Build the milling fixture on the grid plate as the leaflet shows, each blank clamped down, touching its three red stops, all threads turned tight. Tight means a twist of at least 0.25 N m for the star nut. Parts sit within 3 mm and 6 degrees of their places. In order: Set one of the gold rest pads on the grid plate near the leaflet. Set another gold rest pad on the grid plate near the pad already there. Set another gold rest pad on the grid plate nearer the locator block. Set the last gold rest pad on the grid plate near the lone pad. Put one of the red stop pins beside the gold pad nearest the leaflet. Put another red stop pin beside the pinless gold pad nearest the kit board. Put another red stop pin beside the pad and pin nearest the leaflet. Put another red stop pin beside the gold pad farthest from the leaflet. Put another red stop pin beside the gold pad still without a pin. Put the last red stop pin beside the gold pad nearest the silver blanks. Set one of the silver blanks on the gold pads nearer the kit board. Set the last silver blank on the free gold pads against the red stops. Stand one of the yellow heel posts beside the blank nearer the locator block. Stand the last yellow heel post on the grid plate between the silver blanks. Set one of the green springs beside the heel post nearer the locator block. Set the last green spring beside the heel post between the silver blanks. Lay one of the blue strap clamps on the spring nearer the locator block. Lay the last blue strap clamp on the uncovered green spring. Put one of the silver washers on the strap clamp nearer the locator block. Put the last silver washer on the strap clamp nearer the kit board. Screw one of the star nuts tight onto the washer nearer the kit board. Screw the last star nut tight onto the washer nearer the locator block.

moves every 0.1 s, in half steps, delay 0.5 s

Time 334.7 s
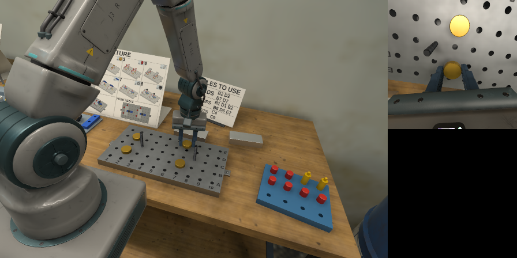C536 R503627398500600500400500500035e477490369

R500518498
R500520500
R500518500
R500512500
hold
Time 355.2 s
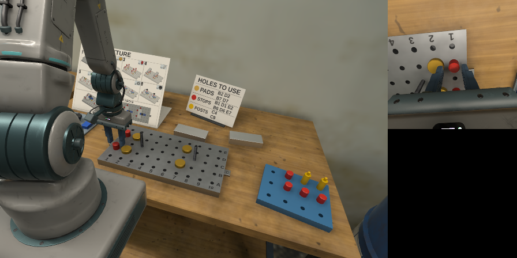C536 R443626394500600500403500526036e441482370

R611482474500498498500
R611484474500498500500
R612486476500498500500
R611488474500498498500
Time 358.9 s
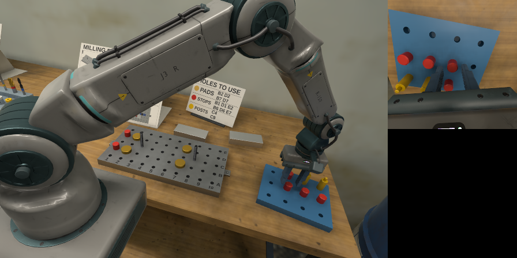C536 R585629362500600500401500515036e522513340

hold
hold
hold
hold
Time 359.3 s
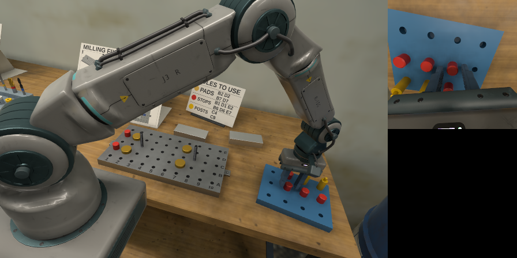C536 R586631362500600500401500515036e523514340

hold
R498478500
R490456502
R465444517
R434448531
R414456542498502500500
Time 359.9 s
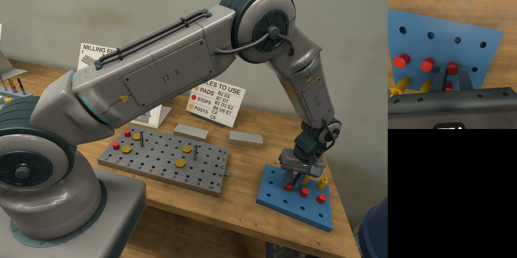C536 R586631362500600500401500515022e523514340

R404464545
R401474547500502502500
R400478545500502502500
R398480546500502502500
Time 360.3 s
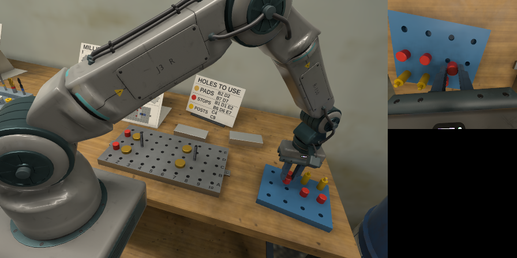C536 R581623364500600500401500515022e519509340

R399482548500502500500
R399484548
R399486548500502502500
R399488548500504502500
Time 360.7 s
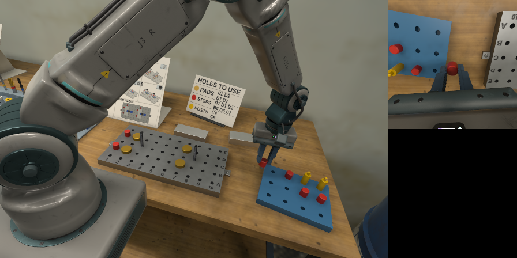C536 R561616373500600500401500517022e507496345

R399490548
R397492548
R397494548500502500500
R396496546
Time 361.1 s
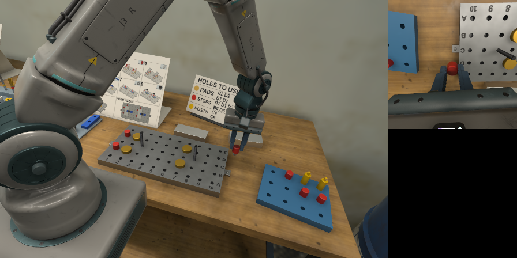C536 R540613383500600500402500518022e495488349

R399496548500502502500
R397498548499502502500
R399500548
R397504548500502500500
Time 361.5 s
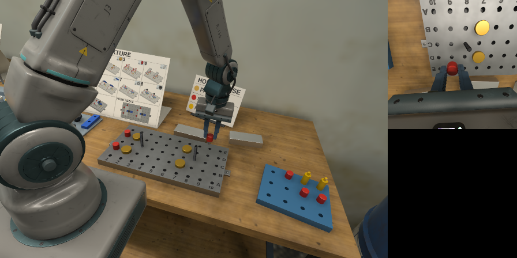C536 R519611393500600500402500520022e483482354

R396506546500504500500
R398510546e442506533
R399516548500502502500
R401522547
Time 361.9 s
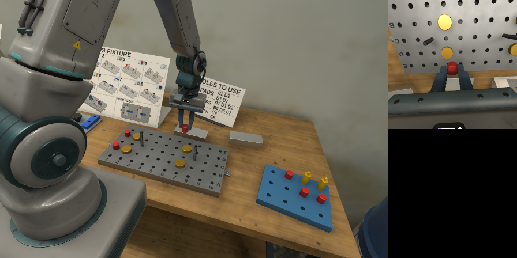C536 R498610402500600500402500522022e472480358

R407530542500502500500
R430538532500502500500
R456544521
R480540511
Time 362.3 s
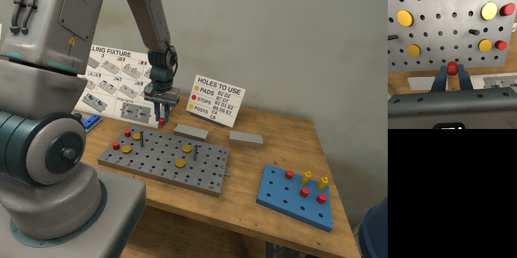C536 R477612412500600499403500524022e460480365

R494530501
R500516498
hold
hold
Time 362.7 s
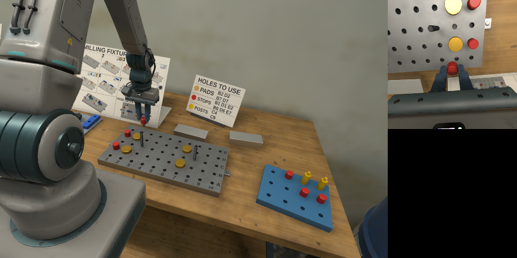C536 R460619420500600499403500525022e451485373

hold
R500506500
R500514500
R500518500
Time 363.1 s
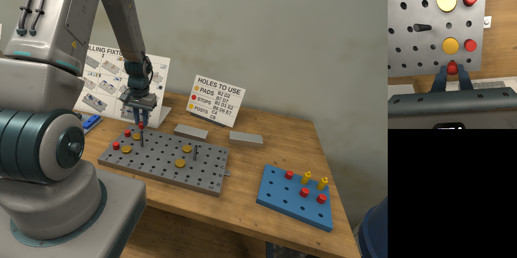C536 R458624420500600500403500525022e450489378

R500518500
R500520500
R500520500
R500512500
hold
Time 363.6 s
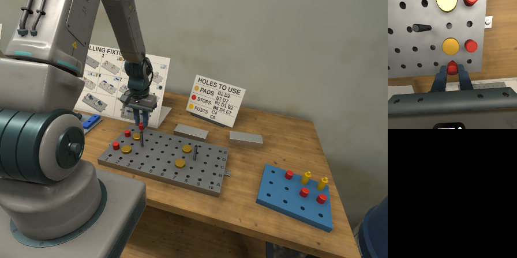C536 R458626420500600500403500525022e450490379

hold
R500502500500502500514
hold
hold
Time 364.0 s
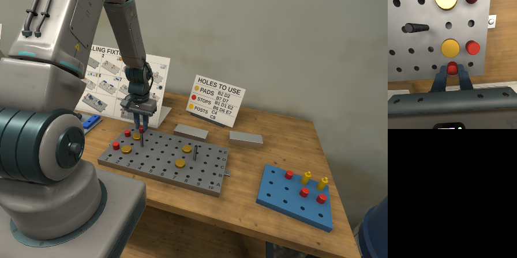C536 R458630420500600500403500525022e451493381

hold
hold
hold
R509478496
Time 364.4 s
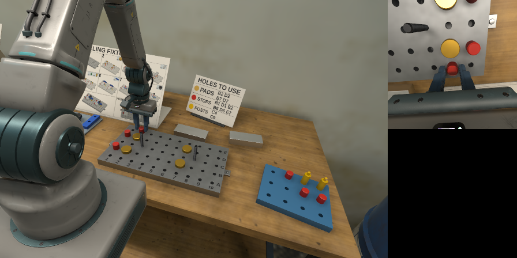C536 R458630420500600500403500526036e451493382

R523456492
R553444481
R582450471500502500500
R603460466500504500500
R608466463500504500500
R608472461500504500500
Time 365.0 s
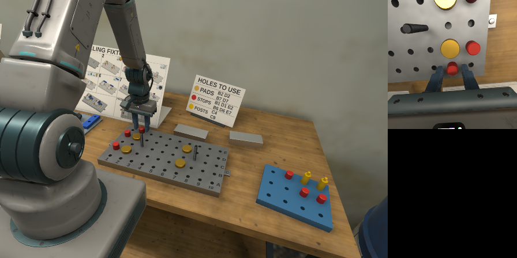C536 R459629420500600500403500526036e451492381

R608476461500504500500
R608478463
R610480462500504498500
R610482462
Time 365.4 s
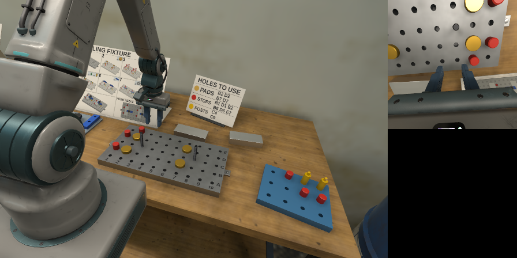C536 R474619415500600500404500527036e459485372

R610484460500504500500
R610486460500504500500
R612488460500504500500
R610490462500504498500
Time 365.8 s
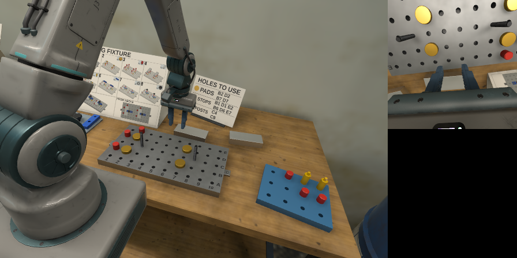C536 R496614407500600500404499530036e470483364

R610490462500504498500
R610494462500504500500
R610496460500504500500
R610498460500504500500
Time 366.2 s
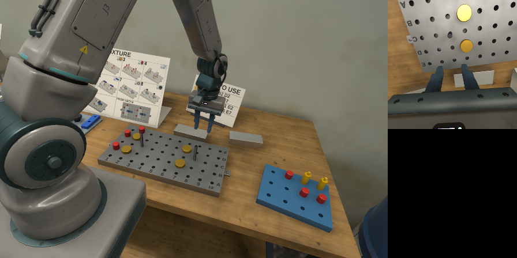C536 R518610399500600500405500532036e480484358

R610500462
R610504462500504498500
R610508460500504498500
R610512460500504500500
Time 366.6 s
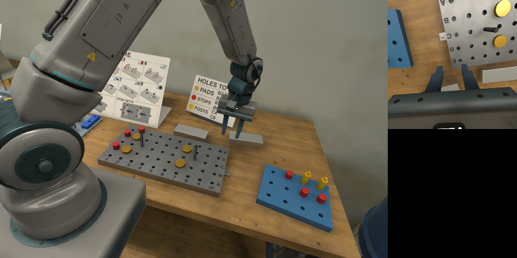C536 R541608392500600500406500535036e491488354

R606520461502504500500
R591532467
R570542474500502498500
R540542488500502498500
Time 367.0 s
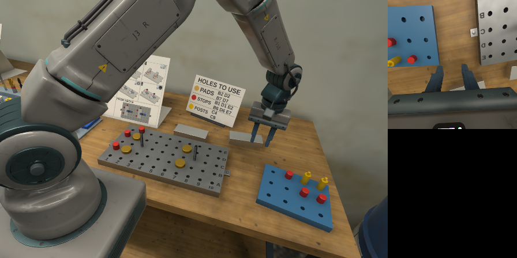C536 R564608384500600500407500537036e503496351

R516534496
R502518500
hold
hold
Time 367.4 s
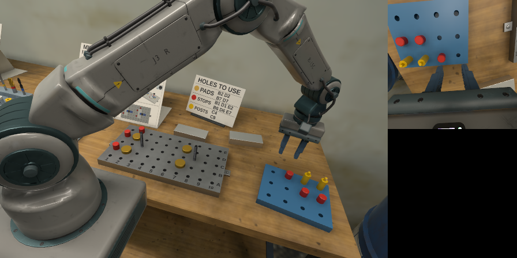C536 R586613376499600500408499539036e516508348

hold
R500526500
R502550500
R502560500
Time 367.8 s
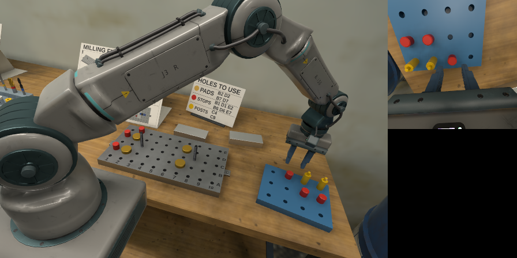C536 R591620374500600500408500540036e520516347

R502548500
R498528500
hold
hold
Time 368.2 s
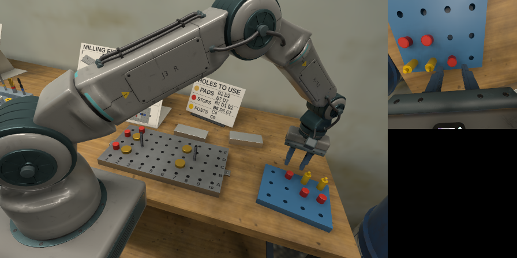C536 R591623374500600500408500540036e521516348

hold
R500500500500500500476
hold
hold
